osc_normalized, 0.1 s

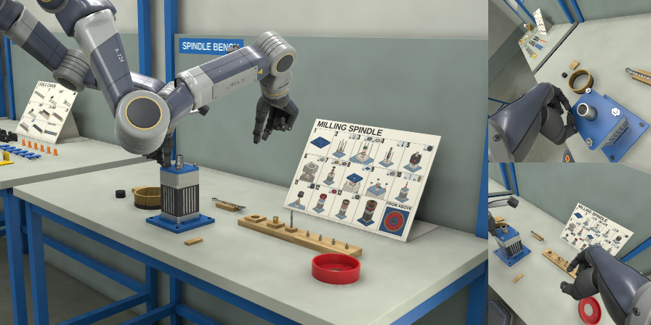R 465 -350 1152, -8 33 -94, 96 26 1, 12, tips 15 28 125, 15 66 125, 6 44 74, -10 40 66, -21 39 60. L 478 33 1010, 0 -1 -100, -28 -96 0, 1, tips 18 -35 107, 19 -58 108, 6 -43 74, -10 -40 66, -21 -39 59. Base. Camera -478 -1222 1382, 70 68 -22, 70 -71 1

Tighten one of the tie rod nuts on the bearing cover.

[0.000, 0.000, 0.000, 0.000, 0.000, 0.000, 0.77, 0.000, 0.000, 0.000, 0.000, 0.000, 0.000, 0.000, 0.000, 0.000, 0.000, 0.000, 0.000, 0.000, 0.000, 0.000, -0.008, -0.002, -0.003, 0.009, 0.012, 0.231, 1.00, -0.008, 0.009, -0.001, 0.000, 0.000, 0.000, 0.000, 0.000, 0.000, 0.000, 0.000, 0.000, 0.000, 0.000, 0.000, 0.000, 0.000, 0.000]
